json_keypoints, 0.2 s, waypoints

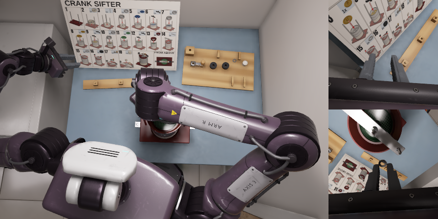R 323 29 288, 7 12 -99, -89 46 -1, 14. L 401 377 126, 52 -36 -78, -57 -82 0, 29. Base. Camera 115 -102 1109, 22 9 -97, 35 -94 0
{"right": {"points": [314.6, 14.8, 406.3, 338.4, 21.7, 287.7, 308.4, 37.1, 287.4]}, "left": {"points": [338.8, 420.4, 218.9, 386.8, 357.0, 125.7, 414.7, 397.5, 125.5]}, "base": [0.0, 0.0, 0.000]}

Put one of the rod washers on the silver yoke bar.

{"right": {"points": [285.0, 30.6, 396.6, 301.6, 41.0, 277.8, 283.8, 50.1, 277.8]}, "left": {"points": [338.9, 420.4, 218.7, 387.0, 356.9, 125.6, 414.9, 397.5, 125.4]}, "base": [0.1, 0.1, 0.000]}
